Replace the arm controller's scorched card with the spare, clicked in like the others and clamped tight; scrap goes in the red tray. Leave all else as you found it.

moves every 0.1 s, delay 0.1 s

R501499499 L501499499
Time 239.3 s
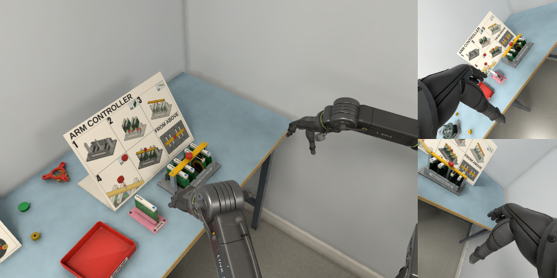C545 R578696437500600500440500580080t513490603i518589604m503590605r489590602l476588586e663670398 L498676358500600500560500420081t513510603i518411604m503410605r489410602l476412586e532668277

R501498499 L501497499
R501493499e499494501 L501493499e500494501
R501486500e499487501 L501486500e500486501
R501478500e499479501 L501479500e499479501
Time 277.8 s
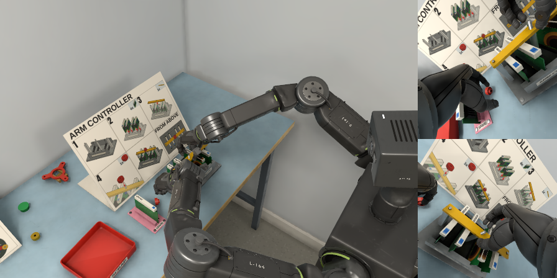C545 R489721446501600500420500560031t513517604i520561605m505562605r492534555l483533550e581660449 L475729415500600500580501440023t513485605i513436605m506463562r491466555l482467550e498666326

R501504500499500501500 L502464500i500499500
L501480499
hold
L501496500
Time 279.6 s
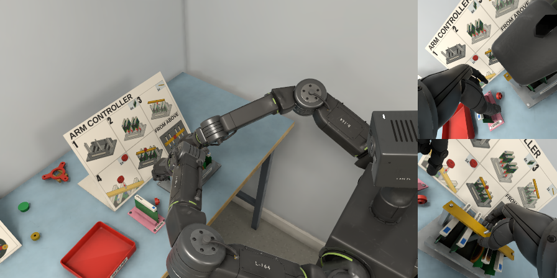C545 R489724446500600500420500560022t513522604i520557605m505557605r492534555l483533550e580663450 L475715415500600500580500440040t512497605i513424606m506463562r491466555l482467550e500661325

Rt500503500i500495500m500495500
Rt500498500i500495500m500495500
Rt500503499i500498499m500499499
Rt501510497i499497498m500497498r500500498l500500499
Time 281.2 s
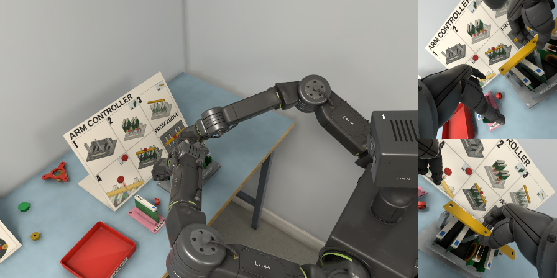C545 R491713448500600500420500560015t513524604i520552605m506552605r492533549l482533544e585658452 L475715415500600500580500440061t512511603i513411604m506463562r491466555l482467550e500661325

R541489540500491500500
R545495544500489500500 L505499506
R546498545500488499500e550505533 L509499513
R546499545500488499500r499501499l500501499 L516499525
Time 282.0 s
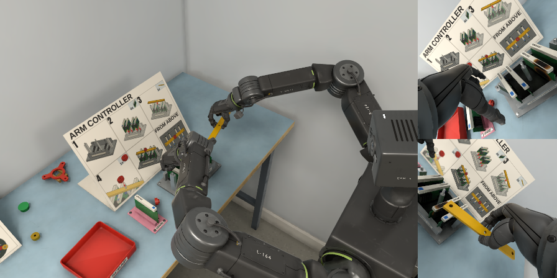C545 R517710474500600500409500540015t513524604i520552605m506552605r491535547l482535543e614660470 L482714426500600500580500440061t512511603i513411604m506463562r491466555l482467550e502660336

R525499523 L534497555e524506556
R515499513 L529498546e522507547
R508499505 L522498534e518507536
R503499501 L513499520501500500500e512505523
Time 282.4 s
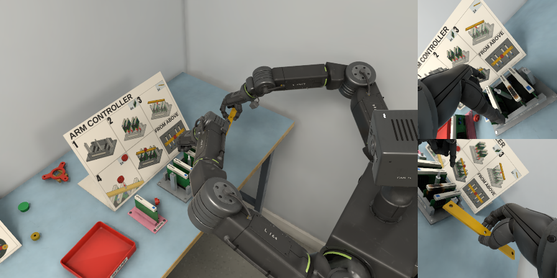C545 R527710483499600500406499534015t513524604i520552605m506552605r491535547l482535543e625664474 L494714447500600499580500440061t512511603i513411604m506463562r491466555l482467550e512661357

L507499509
L503499503
L501499500
hold
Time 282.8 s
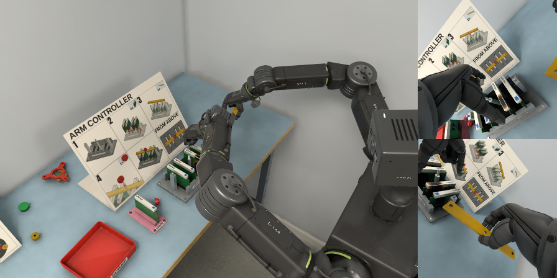C545 R527710484500600500406500534015t513524604i520552605m506552605r491535547l482535543e625664474 L496714451500600500580500440061t512511603i513411604m506463562r491466555l482467550e513661360

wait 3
R500498498 L500499497
L499499497
hold
R500499498
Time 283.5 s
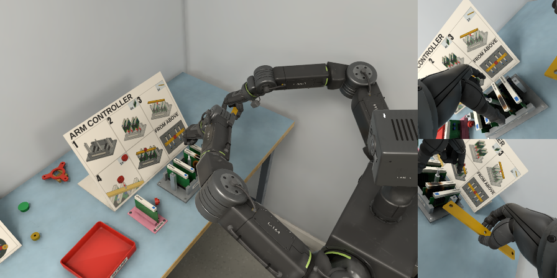C545 R527710484500600500406500534015t513524604i520552605m506552605r491535547l482535543e625664474 L496714451500600500580500440061t512511603i513411604m506463562r491466555l482467550e513661360

hold
Rt502513496r500501500
hold
Rl501499501
Rm499494498
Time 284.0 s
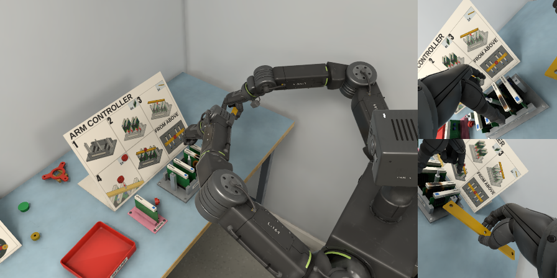C545 R527710484500600500406500534015t513524604i520552605m506552605r491536547l482535543e625664474 L496714451500600500580500440061t512511603i513411604m506463562r491466555l482467550e513662360

hold
Rl501499501
hold
hold
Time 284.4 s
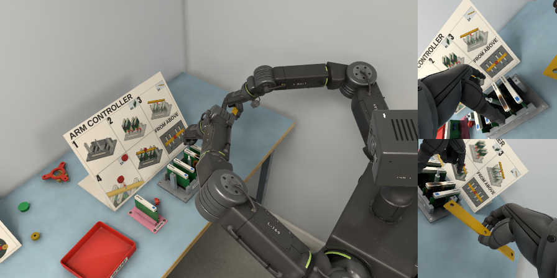C545 R527710484500600500406500534015t513524604i520552605m505552605r491536547l483533544e625664474 L496714451500600500580500440061t512511603i513411604m506463562r491466555l482467550e513662360

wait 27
L498508500
L495517502
L494526502
L494529502
L496526500
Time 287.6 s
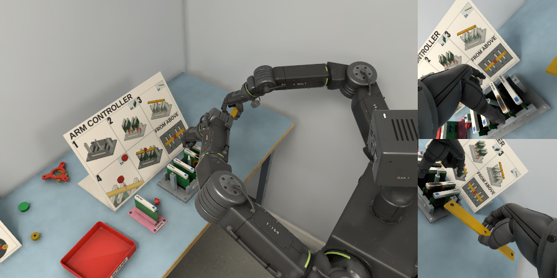C545 R527710484500600500406500534015t513524604i520552605m505552605r491536547l483533544e625664474 L495718451500600500580500440061t512511603i513411604m506463562r491466555l482467550e513664361

L499520499
L500512499
hold
hold
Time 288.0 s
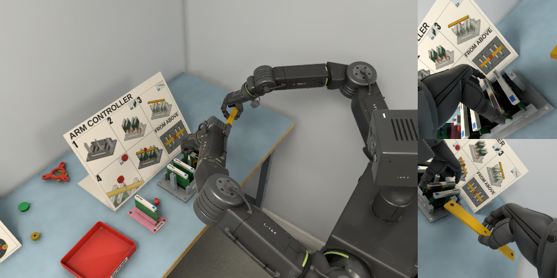C545 R527710484500600500406500534015t513524604i520552605m505552605r491536547l483533544e625664474 L494726452500600500580500440061t512511603i513411604m506463562r491466555l482467550e512668362

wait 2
Lt500492502i500508502
Lt500480504i500520504m500500499r500500499l500500499
Lt501463502i501536502m500500497r500500497l500500498
Lt503450497i503548497
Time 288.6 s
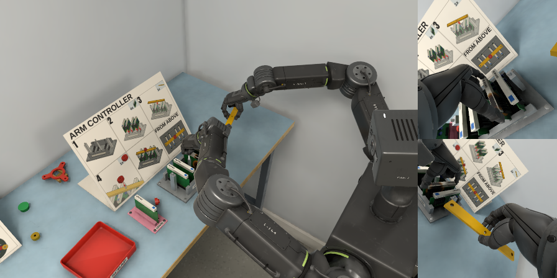C545 R527710484500600500406500534015t513524604i520552605m505552605r491536547l483533544e625664474 L494726452500600500580500440057t512508604i513414605m506463562r491466555l482467550e512669362

L500499498m500500497l501500498
L500496498m500500497r500500498l501500498
L500494499t502452496r500500498
L500491499m500500497r500500498l500500498
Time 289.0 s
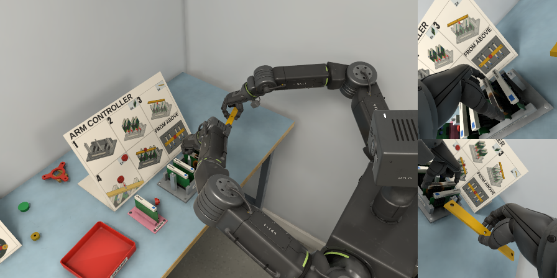C545 R527710484500600500406500534015t513524604i520552605m505552605r491536547l483533544e625664474 L494726452500600500580500440055t513506604i513415605m506463558r492466552l483467547e512669362

L500489499
L500489498m500500498r500500498l500500498
L500492498m500500498r500500498e503495502
hold
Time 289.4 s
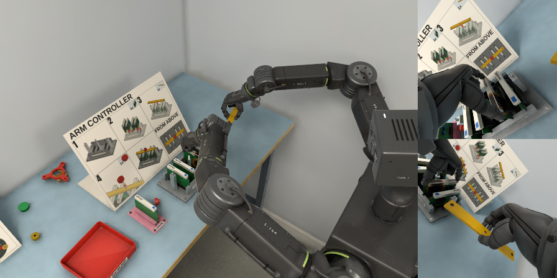C545 R527710484500600500406500534015t513524604i520552605m505552605r491536547l483533544e625664474 L494723452500600500580500440054t512506604i513415605m506463555r492466550l482467545e512668362

L500497499m500499498r500499498l500499498
hold
hold
hold
L500493499t503457498i502544498r500499499l500499499
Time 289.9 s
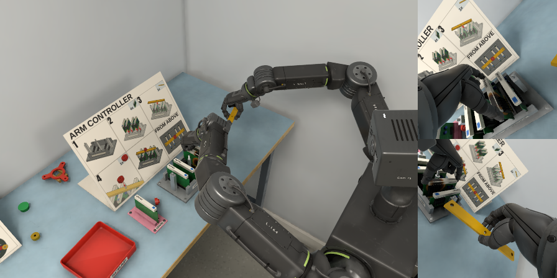C545 R527710484500600500406500534015t513524604i520552605m505552605r491536547l483533544e625664474 L494722452500600500580500440055t512506604i513415605m506462553r492465548l482466543e513666362

L500486499t502463500i501537500
L500478498t502468501i501532501
L501471498t502471502i501529502r500499500
L501461498t501474502i500526502
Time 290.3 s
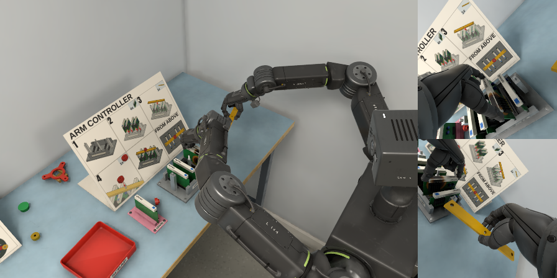C545 R527710484500600500406500534015t513524604i520552605m505552605r491536547l483533544e625664474 L494719452500600500580500440055t512507604i513415605m506462553r492465547l482465542e513665362

L499452496t501475503i500524503
L492450486t500476503i500523503
L483456474t500477503i501522503e495481478
L473471461i501522503e486486466
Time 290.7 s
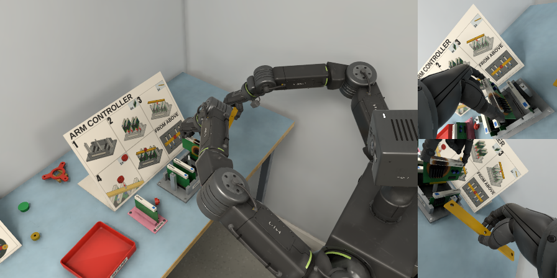C545 R527710484500600500406500534015t513524604i520552605m505552605r491536547l483533544e625664474 L493705451500600500580500440056t513508604i512415605m506462553r492464547l482465542e514660360

L466486452t500478503i501521503e481492457
L462496446e478499452
L461501444t500479503e479503451
L461501444e481505452
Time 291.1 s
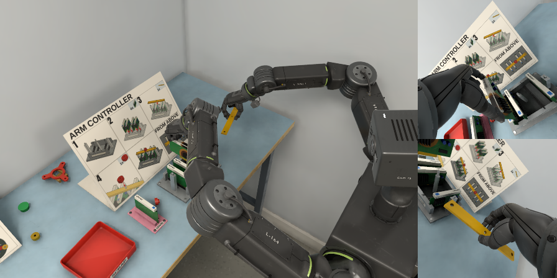C545 R527710484500600500406500534015t513524604i520552605m505552605r491536547l483533544e625664474 L482698437500600500580501440057t513508604i512415605m506462553r492464547l482465542e508656346

L461502445e484507453
L461502445498500501500e488507457
L461502445496499503500e491507462
L461502446491498505500e495505469
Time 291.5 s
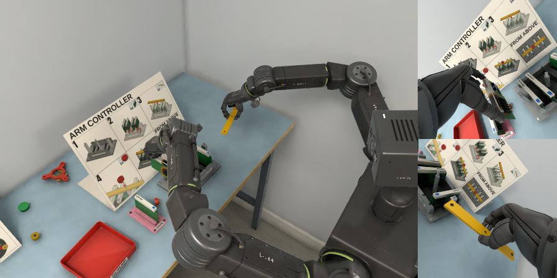C545 R527710484500600500406500534015t513524604i520552605m505552605r491536547l483533544e625664474 L469699419499600500580501440057t513508604i512415605m506462553r492464547l482465542e502657329

L462502446488498508500e497502476
L463503447485498510500e499500480
L463505448484497511500i501520503e499502483
L463511449484497511500e499504485
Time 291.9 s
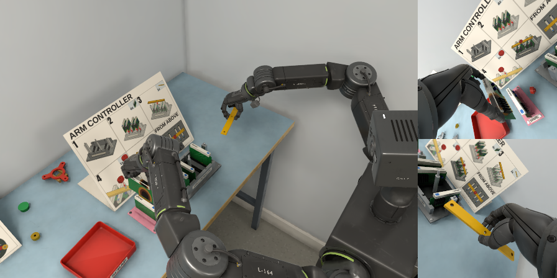C545 R527710484500600500406500534015t513524604i520552605m505552605r491536547l483533544e625664474 L455700401492599489581500441057t512508604i512415605m506462553r492464547l482465542e501658319

L464518450484497511500e498506487
L465524451484497511500
L466527453484497511500
L468528456486498510500
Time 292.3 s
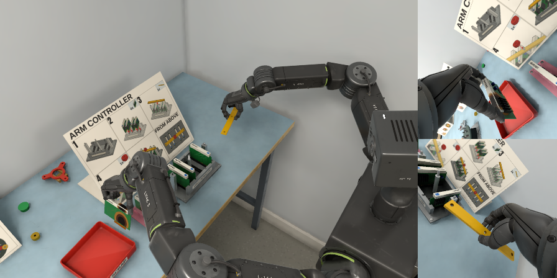C545 R527710483500600500406500534015t513524604i520552605m505552605r491536547l483533544e625664474 L440706381479593469583500444057t512508604i513415605m506462553r492464547l482465542e500661312

L472525461489498508500
L479520470493499505500
L486513479496499503500e499505495
L493506488
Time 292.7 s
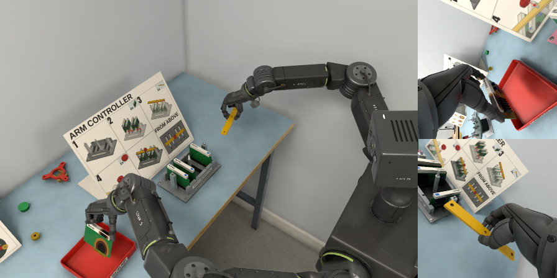C545 R527710483500600500406500534015t513524604i520552605m505552605r491536547l483533544e625664474 L431713370473587458584500446057t513508604i513415605m506462553r492464547l482465542e499664309

L498502495499500501500
hold
L501499500
R501499499
